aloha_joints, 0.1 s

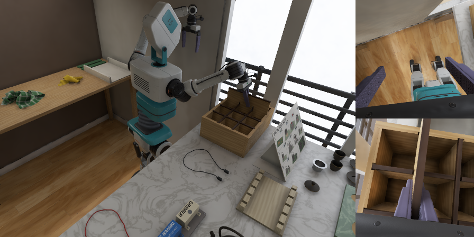R joints -43 137 33 94 99 -79 116, 502 -427 178, 8 -42 -91, -99 -17 -1, 10. L joints 149 12 -121 65 147 -104 44, 429 96 434, 0 0 -100, 0 -100 0, 128. Torso joints 399. Base. Camera -735 -1066 982, 55 60 -59, 75 -66 4
[2.603, 0.208, -2.109, 1.139, 2.561, -1.823, 0.773, 1.00, -0.752, 2.396, 0.582, 1.648, 1.724, -1.387, 2.017, 0.08, 0.399, 0.000, 0.000, 0.000]

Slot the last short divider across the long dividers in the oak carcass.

[2.604, 0.210, -2.109, 1.141, 2.561, -1.823, 0.773, 1.00, -0.829, 2.398, 0.559, 1.665, 1.680, -1.309, 2.071, 0.00, 0.399, 0.000, 0.000, 0.000]
